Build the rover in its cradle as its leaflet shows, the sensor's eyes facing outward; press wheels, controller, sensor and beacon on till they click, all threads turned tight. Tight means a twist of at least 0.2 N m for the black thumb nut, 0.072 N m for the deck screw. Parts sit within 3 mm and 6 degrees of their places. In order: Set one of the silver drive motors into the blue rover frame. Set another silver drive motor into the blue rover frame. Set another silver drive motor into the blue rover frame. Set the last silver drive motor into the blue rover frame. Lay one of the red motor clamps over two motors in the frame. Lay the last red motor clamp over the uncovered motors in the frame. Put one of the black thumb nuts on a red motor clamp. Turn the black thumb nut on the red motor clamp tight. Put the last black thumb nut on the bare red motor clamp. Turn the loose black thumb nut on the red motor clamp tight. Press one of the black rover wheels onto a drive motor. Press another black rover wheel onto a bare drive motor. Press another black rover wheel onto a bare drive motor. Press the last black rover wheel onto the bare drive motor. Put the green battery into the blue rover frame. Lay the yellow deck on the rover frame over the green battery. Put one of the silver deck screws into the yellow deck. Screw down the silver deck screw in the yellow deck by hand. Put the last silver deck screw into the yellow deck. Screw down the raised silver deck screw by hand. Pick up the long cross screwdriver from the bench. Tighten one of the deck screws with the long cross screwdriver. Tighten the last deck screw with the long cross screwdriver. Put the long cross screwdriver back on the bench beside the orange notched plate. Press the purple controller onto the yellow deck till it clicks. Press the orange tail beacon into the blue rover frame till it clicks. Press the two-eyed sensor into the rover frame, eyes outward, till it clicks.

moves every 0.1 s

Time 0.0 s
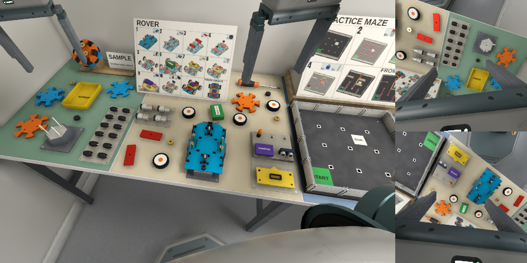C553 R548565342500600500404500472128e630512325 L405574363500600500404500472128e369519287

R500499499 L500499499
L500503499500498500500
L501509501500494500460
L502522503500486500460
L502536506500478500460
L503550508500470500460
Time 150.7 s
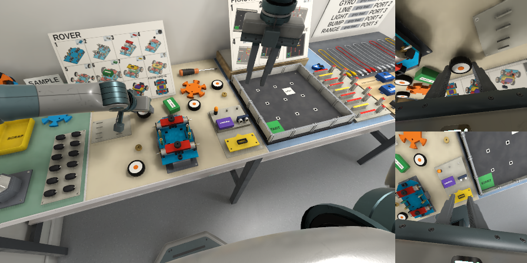C553 R545586361500600500597500477032e625519331 L447638381502582557400501502056e377558299

L502472491497490485500
L503475486495483474500
L505481481491476464500
L506486477487471457500e470518468
L507490475484469454500
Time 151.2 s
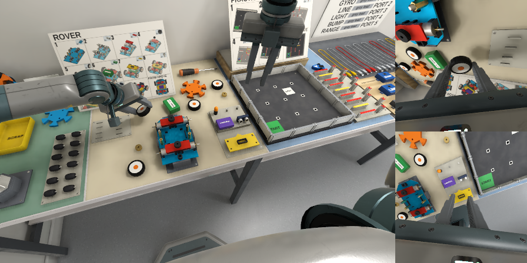C553 R545586361500600500597500477032e625519331 L449630375522583552413540472056e369559291

L507492474480468454500
L507494474477469455500
L507495473473469456500
L507497473470470458500
L507499473467471460500
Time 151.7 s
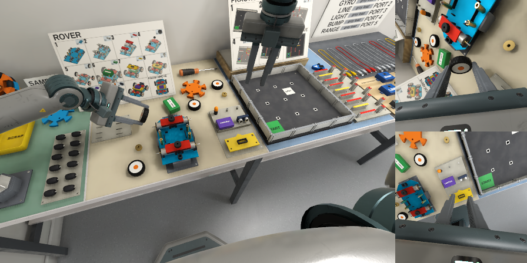C553 R545586361500600500597500477032e625519331 L452628365552576540471559425056e359569278

L506501473464473461500
L506502473462475463500
L505504474461477466500e496523481
L505507478465481471500e499521486
L504510483471486478500e501520489
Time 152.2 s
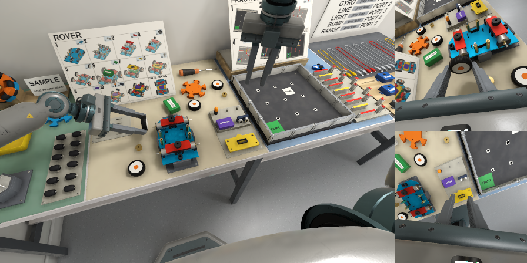C553 R545586361500600500597500477032e625519331 L455630355575562525520515403056e357578269

L503512488481491486500e503518493
L502511493e503513497
L501507496496498497500e502507499
hold
hold
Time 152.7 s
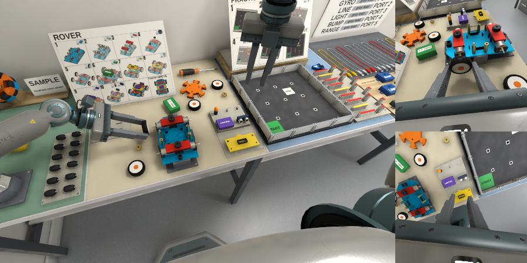C553 R545586361500600500597500477032e625519331 L455634353579557522527500404056e357583266

hold
L502500500
L503500500
L506500500500501500500
L508500500
L509499501
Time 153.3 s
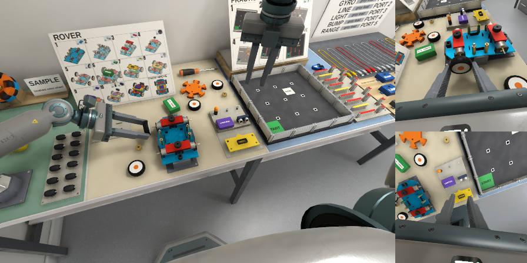C553 R545586361500600500597500477032e625519331 L457634353579557521526500404056e358583268

L510499501
L509499501
L509499501
L507499501
L506499501
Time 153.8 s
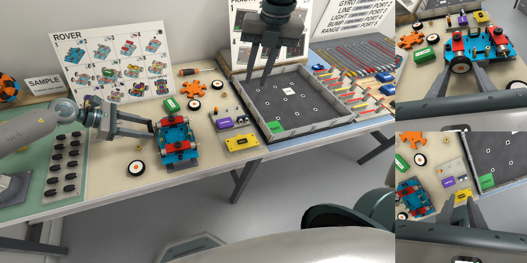C553 R545586361500600500597500477032e625519331 L460634354579557521526500403056e359584270

hold
L502499500
hold
hold
hold
L503499500
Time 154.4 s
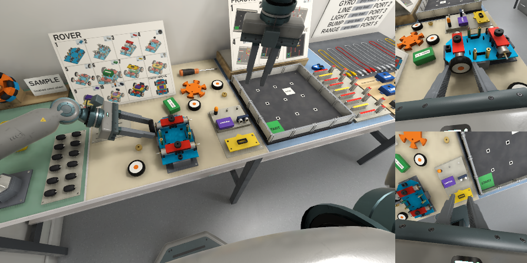C553 R545586361500600500597500477032e625519331 L461634354579557521526500403056e360584271

L506499501
L510499502
L513499503
L516499504
L517499504
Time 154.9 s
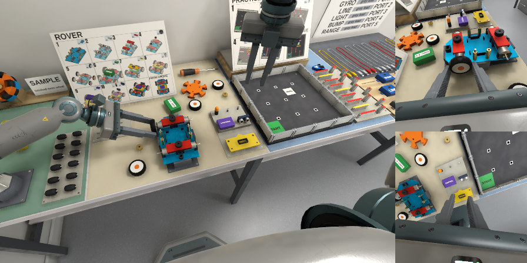C553 R546586361500600500597500477032e626519332 L463634355579558521526500403056e361584272

L517499504
hold
hold
L512499503
L509499502
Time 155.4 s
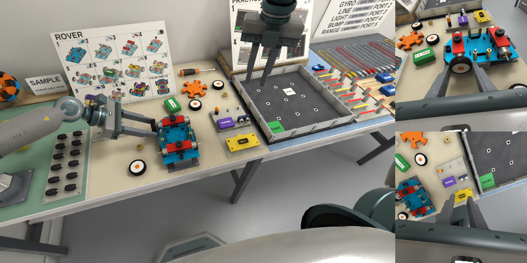C553 R546586361500600500597500477032e627519332 L463635355578558521526500403056e362583273

L505499500
L501499499
L499499499
L499499499
L499499499
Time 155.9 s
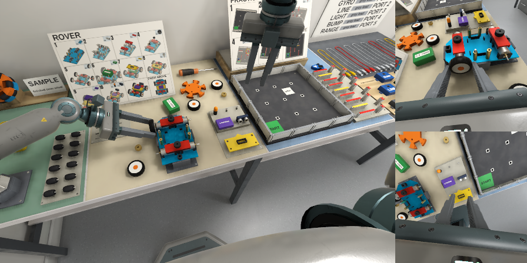C553 R545586361500600500597500477032e625519331 L461634354579558521526500404056e360584271

hold
hold
L501499499
L502499500
hold
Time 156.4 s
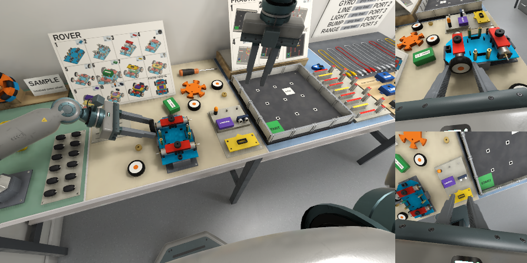C553 R545586361500600500597500477032e625519331 L462635354579558521526500403056e360584271

L501499499500500500514
L501499499
hold
hold
hold
L498498498
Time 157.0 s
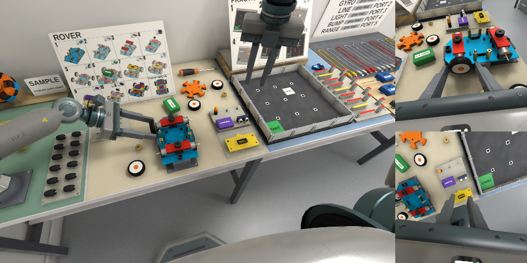C553 R545586361500600500597500477032e625519331 L462634354579558521526500403070e360584271

L495496498
L490492497
L486488495
L484482494499499500500
L485478492495498500500
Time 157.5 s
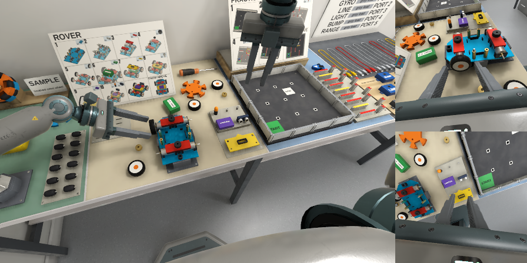C553 R545586361500600500597500477032e625519331 L457631353579558521527499404070e358582269

L489478488486494501500
L493481483474490501506e495471508
L496489476462484503500
L498496471453478505500
L499501468448474509500
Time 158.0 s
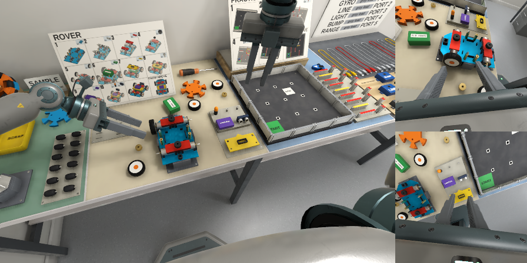C553 R545586361500600500597500477032e625519331 L455625345574567509545460420076e355571270

L498503467447472511500
L498503466447470514500
L497504466448468517500
L497504466450467520500e514465526
L497505466453466523500e516468526
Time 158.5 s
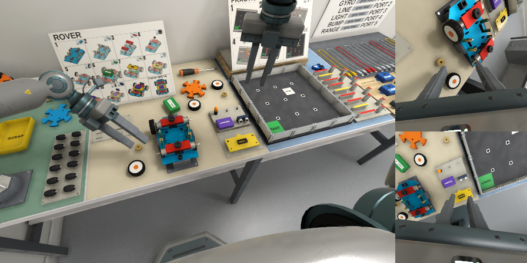C553 R545586361500600500597500477032e625519331 L454627332560578484577438489076e358558279

L497506466455465526500e519467528
L497508466457465528500
L496510468461466530500
L497510471465468529500
L497509477474475524500
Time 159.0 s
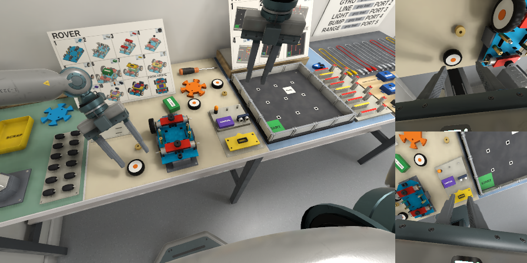C553 R545584361500600500597500477032e625518331 L453630319542582462582483554076e366545289

L498507483482482518500
L498504490490490510500
hold
hold
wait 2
L500502499
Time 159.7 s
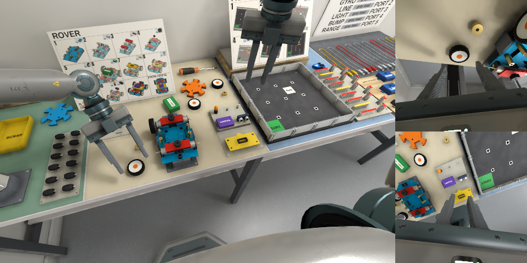C553 R545584361500600500597500477032e625518331 L453631316537582457576500565076e370542293

L500506499
L500512499500500501500
L499517499
L499519499
L499519499500500500500
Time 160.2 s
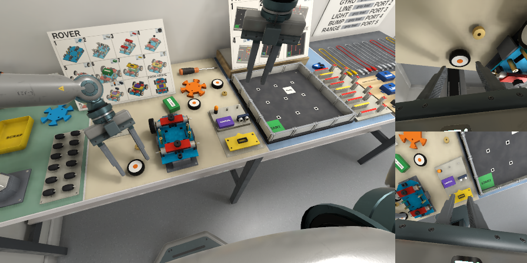C553 R545585361500600500597500477032e625518331 L453636316537582456576500565076e370545294

L499515499
L500511499
L500506499
hold
hold
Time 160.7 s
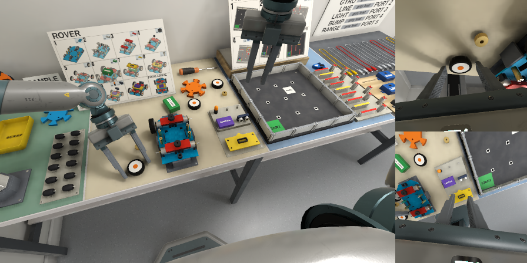C553 R545585361500600500597500477032e625518331 L453641316537582456576500565076e371548294

L499499499500500500460
L499499499500500500460
L499499499500500500460
L500499499500500500490
L500499499500500500490
L500499499500500500490
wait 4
L500497499
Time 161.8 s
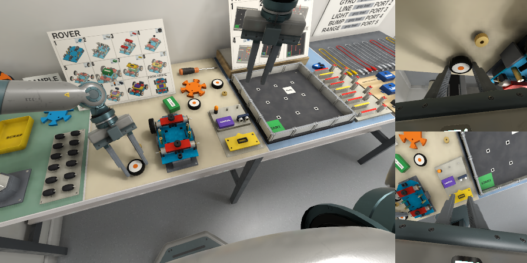C553 R545584361500600500597500477032e625518331 L453641316537582456576501565056e371548294

L500494499
L500486499
L500479499502501498500
L501474500506505494500
L503472501511511489500
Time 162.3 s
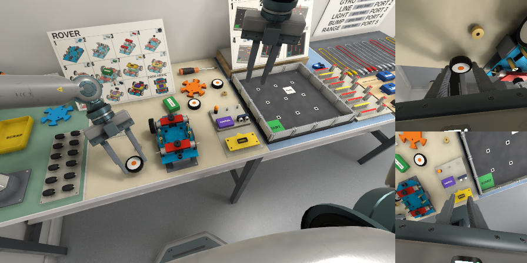C553 R545585361500600500597500477032e625518331 L453634316538582458578496562056e369545293

L505476503520520481500
L507481504528527475500
L508486505535532472500
L509489506539534471500
L509492506542534473500
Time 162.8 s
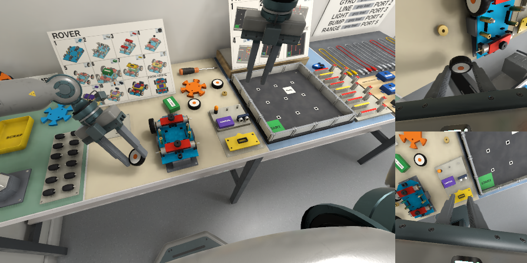C553 R545584361500600500597500477032e625518331 L456628318553581475585449516056e360550282

L509494506545534475500e477529464
L509496506547533478500e479528464
L509498506550532481500e482527465
L508500506551531484500
L508501507553530487500
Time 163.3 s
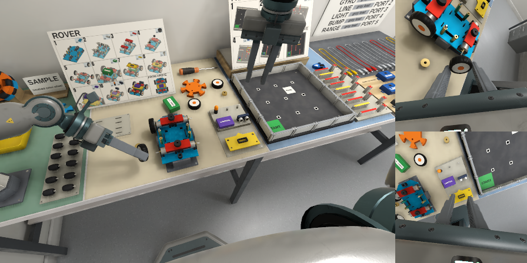C553 R545584361500600500597500477032e625518331 L460627322569572500559444441056e352561268

L508503507554529490500
L508504506553526492500
L506508505546521495500
L504511503537516497500
L503513502524510498500
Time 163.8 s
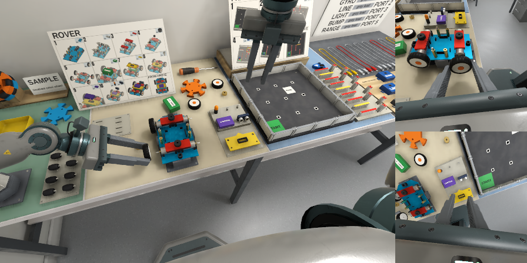C553 R545584361500600500597500477032e625518331 L462630324578560520530492405056e348573255

L502512501514506499500
hold
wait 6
L501499499
hold
hold
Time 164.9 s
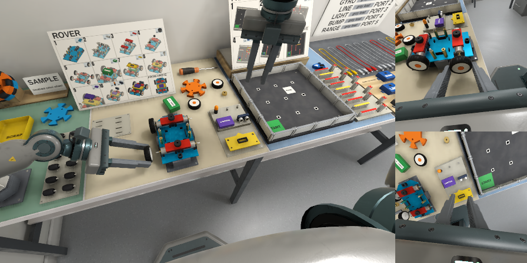C553 R545584361500600500597500477032e625518331 L463633325579558522526500404056e349577253

hold
L502499500
L503499500500499500500
L506499501
L508499501
L510499502500499500500
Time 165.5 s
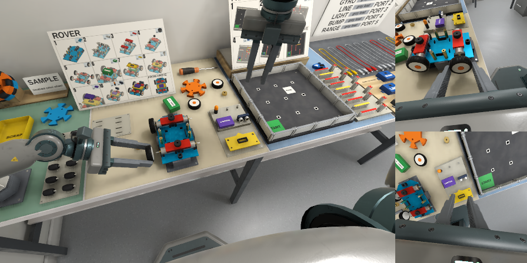C553 R545584361500600500597500477032e625518331 L464633325579558522527500404056e349577254

L510499502e504498511
L510500502
L509499501
L507499501
L506499501
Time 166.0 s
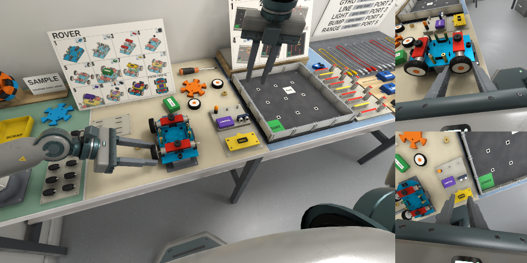C553 R545584361500600500597500477032e625518331 L468633326579558523528500404056e351577258

hold
hold
hold
hold
L503499500
L506499501
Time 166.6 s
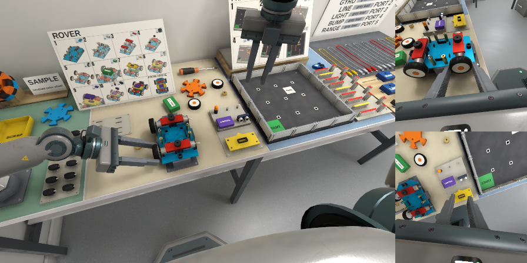C553 R545584361500600500597500477032e625518331 L469633326579558523528500404056e351577259

L510499502
L513499503e508500512
L516499504
L517499505
hold
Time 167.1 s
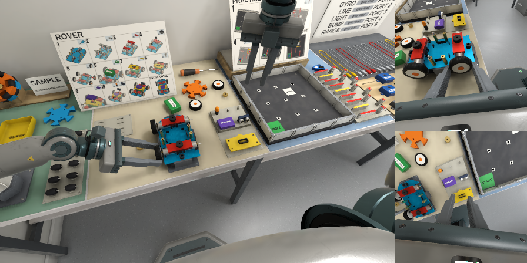C553 R546586361501600500597500477032e626519332 L471635327578559522528500404056e353578262

hold
hold
hold
hold
L511499504
L507499503
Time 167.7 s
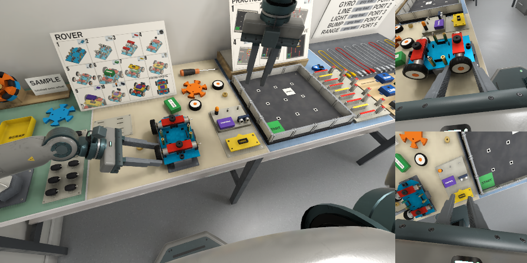C553 R546586361500600500597500477032e627519332 L471635327578559523528500404056e353577262

L502499502
L498499501
L498499501
hold
hold
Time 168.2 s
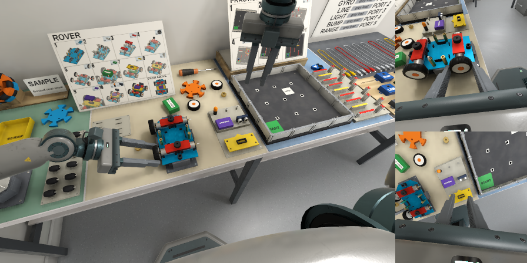C553 R545586361500600500597500477032e625519332 L469634326578558523527501404056e351578259

hold
hold
hold
hold
L500499500
L501499500
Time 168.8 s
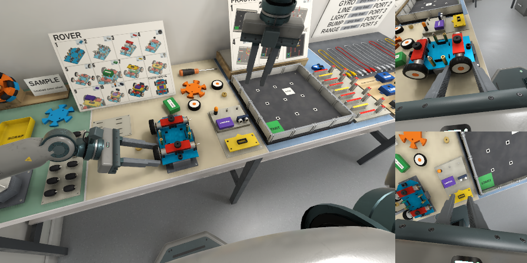C553 R545586361500600500597500477032e625519332 L469634327578558522527501404056e352578260

hold
L501499500500499499514
hold
hold
hold
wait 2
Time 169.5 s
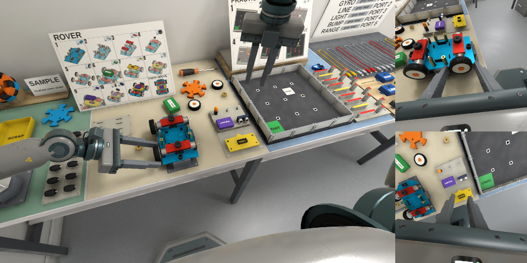C553 R545586361500600500597500477032e625519332 L470634327579557523528501404070e352578259

R500500500500499500500
R499503504501495499500 L499498498
R497507511502488497500 L496496498
R494516523503476494500 L491493497
R491524535503463491540 L487489496
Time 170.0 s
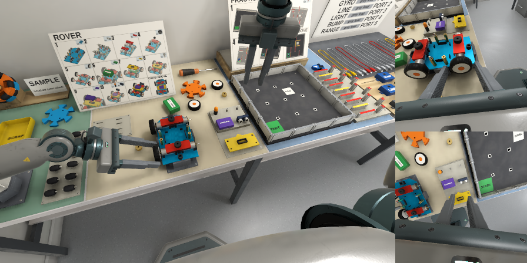C553 R545588365503600502599498488032e623519334 L468634327579557523528500404070e351578258

R488532545503453488540e459508530 L484484494
R487536552502447485536e455509531 L482477493
R487538555501444484500e450510531 L478469492
R487539557499443482500 L473462491
R487539557497442481500 L463457488
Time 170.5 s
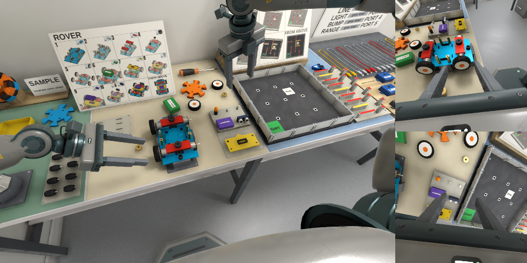C553 R540603385518598511580479556076e605523345 L460624324579557523528500404070e346572251

R486539558496443479500 L455454486
R486538558494443478500 L448454484
R486538557492444477500 L447454483e486471454
R486538557490445476500 L448455484e489475456
R487538557488447475500 L453459485e492479461
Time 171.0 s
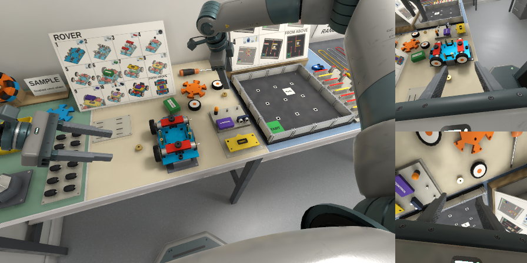C553 R534619408534591522509474596076e582531355 L440606318579557523528500404070e340560232

R488536555487450475500 L463467488e496486472
R488532551487455476500 L474477491e498489483
R491525540490464480500 L486487495
R494517528493475486500
R497508516497485492500
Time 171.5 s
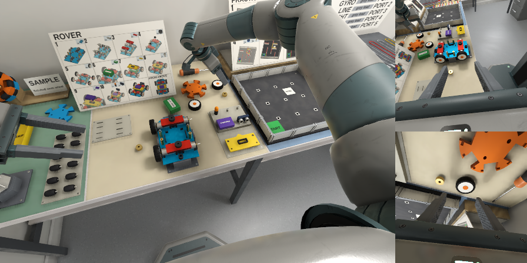C553 R529631427547583531449497586076e560542358 L430597315579557523528500404070e339555223

R500503507
R501500502500497499500
hold
L501499499
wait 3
L502499499
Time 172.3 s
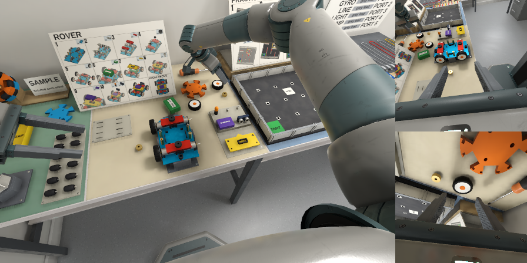C553 R529632429547582533443500582076e558543358 L430597315579557523528500404070e339555223

hold
L502499500
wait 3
R501503499
R501506499
R501513499
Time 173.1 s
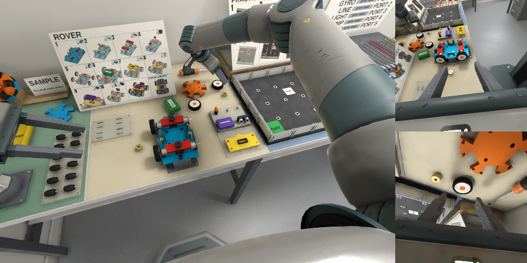C553 R529633429547582532443500582076e558543358 L430597315579557523528500404070e339555223

R501517500
R501520499
R501520499
R501516499
R501511499
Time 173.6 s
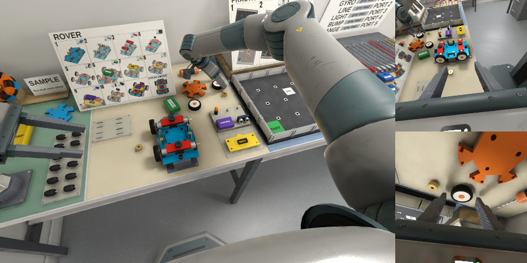C553 R529640429547582532444500583076e557548358 L430597315579557523528500404070e339555223

R501506499
hold
hold
R501499500500500500460
R501499499500500500460
